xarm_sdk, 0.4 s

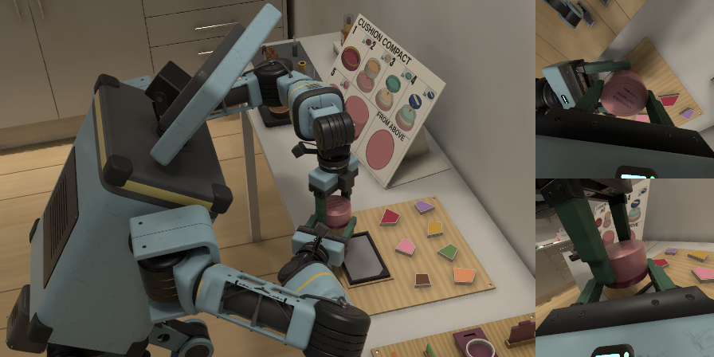R 460 -38 78, 62 79 0, 79 -62 -1, 70. L 456 -38 108, 0 -1 -100, 85 53 0, 70. Base. Camera 74 -1259 1196, 15 77 -61, 97 -23 -5
right.set_servo_cartesian([459.9, -37.9, 78.4, -111.8, -89.5, -16.2])
right.set_gripper_position(544)
left.set_servo_cartesian([456.2, -38.0, 107.6, -179.9, 0.5, 122.3])
left.set_gripper_position(544)
base.move(0.0, 0.0, 0.0)

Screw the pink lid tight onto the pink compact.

right.set_servo_cartesian([456.3, -35.7, 79.7, -58.0, -89.3, -66.6])
right.set_gripper_position(815)
left.set_servo_cartesian([455.6, -37.6, 107.8, -180.3, 0.4, 119.2])
left.set_gripper_position(469)
base.move(0.0, -0.1, 0.0)
